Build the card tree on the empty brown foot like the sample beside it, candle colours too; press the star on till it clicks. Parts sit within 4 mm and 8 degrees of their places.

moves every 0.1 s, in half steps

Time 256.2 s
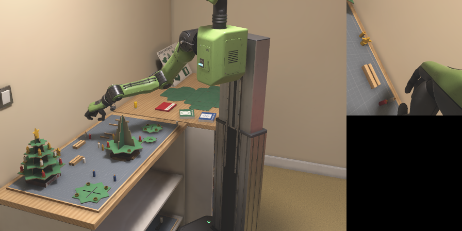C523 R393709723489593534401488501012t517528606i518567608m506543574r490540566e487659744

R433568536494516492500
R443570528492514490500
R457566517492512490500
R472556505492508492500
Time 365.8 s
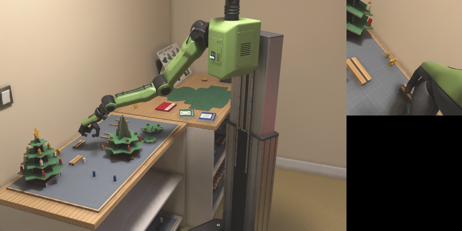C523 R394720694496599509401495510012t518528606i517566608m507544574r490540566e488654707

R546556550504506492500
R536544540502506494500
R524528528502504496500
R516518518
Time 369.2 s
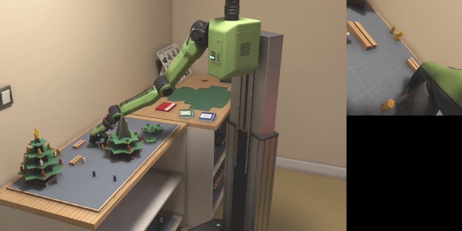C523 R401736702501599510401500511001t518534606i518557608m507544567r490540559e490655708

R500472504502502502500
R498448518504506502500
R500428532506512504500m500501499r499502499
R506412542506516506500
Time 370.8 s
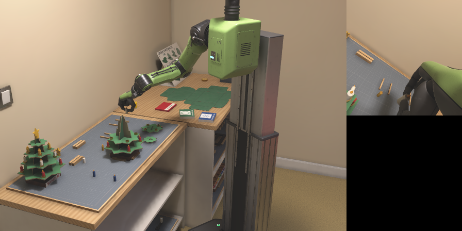C523 R440693718497599516414489551002t518534606i518557608m507545564r489543557e514644752

hold
hold
hold
hold
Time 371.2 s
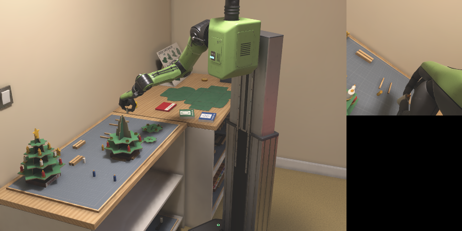C523 R440693718497599516415489551002t518534606i518557608m507545564r489543557e514644752

hold
B492500500
B479500500
R504500502 B464500500
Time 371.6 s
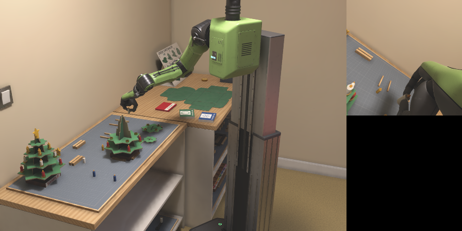C523 R443693720498599516415489551002t518534606i518557608m507545564r489543557e517644753

B452500500
B442500500
B437500500
B437500500
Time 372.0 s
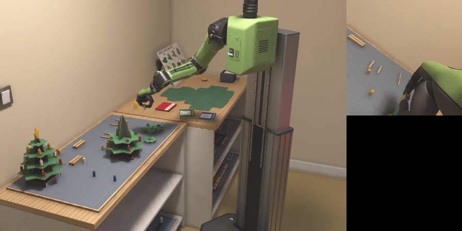C523 R462693731497599516415489551002t518534606i518557608m507545564r489543557e536644765

B441500500
B449500500
B460500500
B474500500
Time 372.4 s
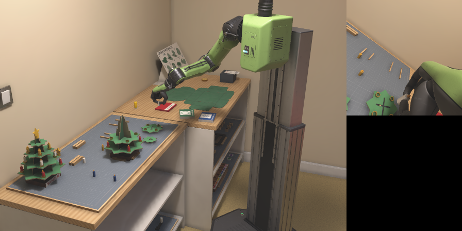C523 R482693744497599516415489551002t518534606i518557608m507545564r489543557e555644777

B488500501
B498500509
B501500525
R496500496t501502499i501495497 B501500544
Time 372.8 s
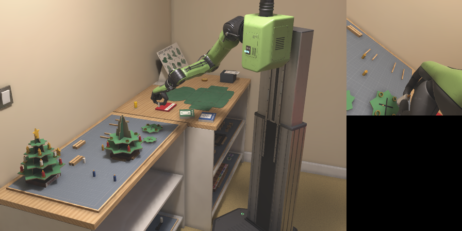C523 R480693738496599516412489547002t518534606i518557608m507545564r489543557e555644776

B500500558
R502498498 B500500567
B500500570
B500500568
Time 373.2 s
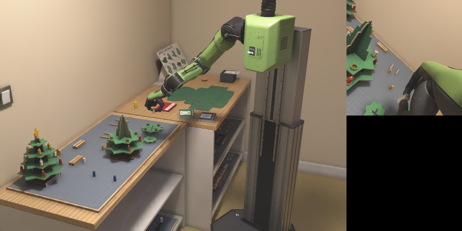C523 R475693711493599515405489530002t518534606i519557608m507545564r489543557e541644763

R500500498 B500500559
B500500546
B500500528
R501500503 B501500511
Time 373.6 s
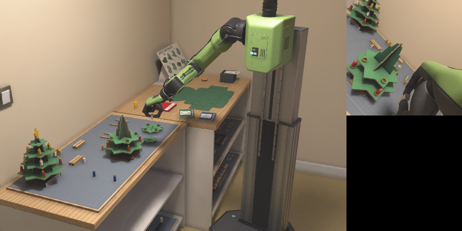C523 R473693694492599514402489518002t518534606i519557608m507545564r489543557e532644752

R501500504 B506500501
B515500498
R499502497 B526500499
B536500499
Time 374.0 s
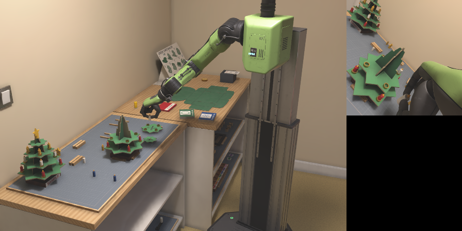C523 R469693690492599514402489519002t518534606i519557608m507545564r489543557e528644748

B545500500
B553500500
B560500501
B565500501
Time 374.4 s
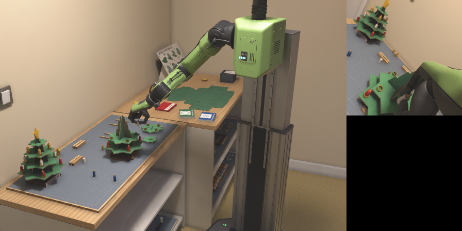C523 R455693672492599514402489519002t518534606i519557608m507545564r489543557e515644732

B569500501
B571500500
B572500500
R500500500500502500500 B572500500
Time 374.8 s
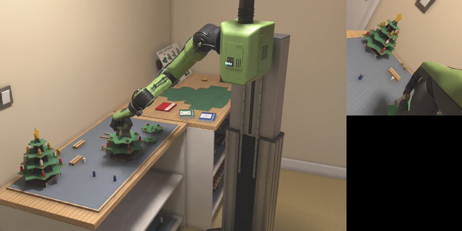C523 R437693648492599514402489519002t518534606i519557608m507545564r489543557e497644709

B570500500
B566500500
B561500500
B556500501
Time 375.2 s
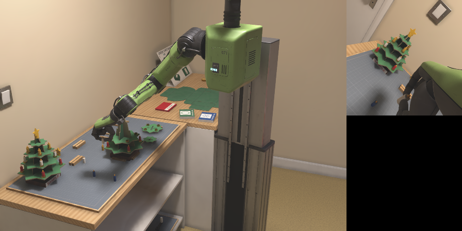C523 R420693627492599514402489519002t518534606i519557608m507545564r489543557e480644687

Rt499502499 B549500501
B540500500
B530500500
B520500500
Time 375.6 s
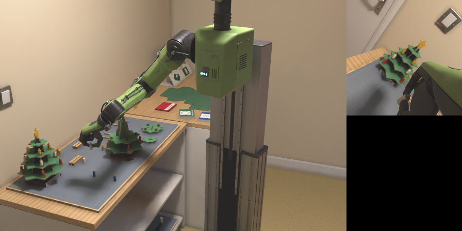C523 R410693614492599514402490519001t517534606i519557608m507545564r489543557e469644673

B510500500
B503500494
B499500481
R503498503 B499500464
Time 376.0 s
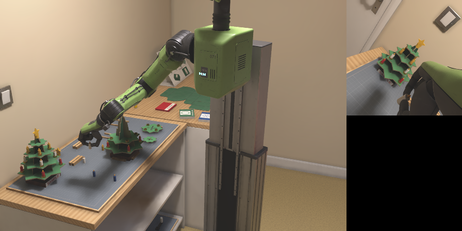C523 R410693618492599514403489522001t517534606i519557608m507545564r489543557e469644673

B500500448
R501500503 B501500437
R499502502 B500500430
B500500428
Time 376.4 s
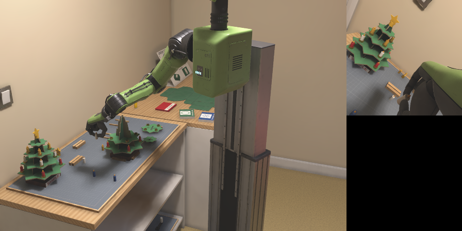C523 R413693644495599516409489539001t517534606i519557608m507545564r489543557e480644686

B500500430
B500500438
B500500450
B500500465
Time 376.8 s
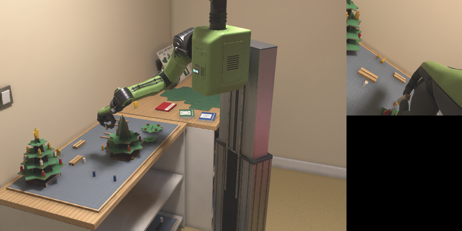C523 R421693668498599516417489554001t517534606i519557608m507545564r489543557e495644698

R498498496 B500500482
hold
hold
R500500498
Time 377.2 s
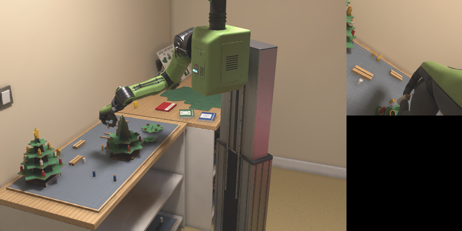C523 R422693670498599516418489556001t517534606i519557608m507545564r489543557e497644700

hold
hold
R500510506500504500500
R503522514498510498500
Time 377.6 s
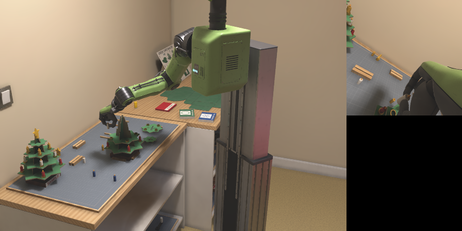C523 R422694670499599516419490557001t517534606i519557608m507545564r489543557e497644700

R505538526498516498500
R506544532498520498500
R505538528498516498500
R505526518498510498500
